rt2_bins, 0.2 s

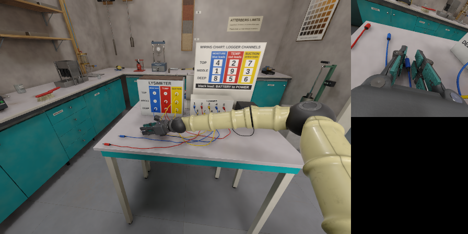R 787 256 880, 24 91 -34, 97 -26 0, 23. Base. Camera 140 9 1319, 88 9 -47, 10 -99 0

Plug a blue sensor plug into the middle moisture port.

0 128 128 128 127 128 128 215 128 128 128
